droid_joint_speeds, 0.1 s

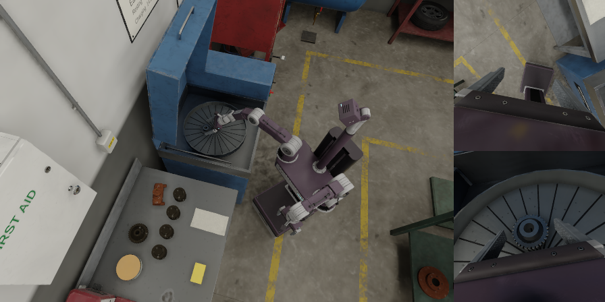R joints 70 73 66 89 25 -116, 374 -742 792, 59 -41 -69, -57 -82 0, 110. L joints 0 9 85 0 86 0, 389 186 1126, 0 0 -100, 0 -100 0, 110. Torso joints 626. Camera 843 255 2526, -25 -38 -89, -86 51 3

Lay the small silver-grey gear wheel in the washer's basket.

[0.06, -0.64, 0.56, -0.59, -0.04, 0.53, 0.00, 0.00, 0.00, 0.00, 0.00, 0.00, 0.00, 0.00, 0.000]
